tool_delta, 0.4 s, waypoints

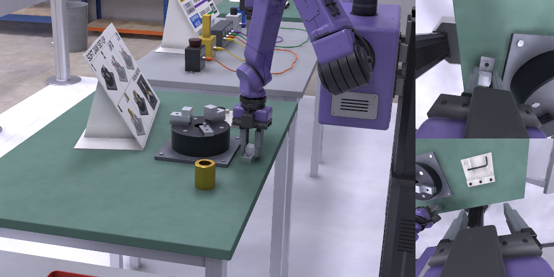R 143 448 1991, 0 100 0, 27 0 96, 84. L 121 686 1689, 0 100 0, -93 0 37, 28. Base. Camera 708, 0 36 93, 100 -1 0

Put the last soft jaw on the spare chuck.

R517521596500500499444 L505520425500500476472 B500500500
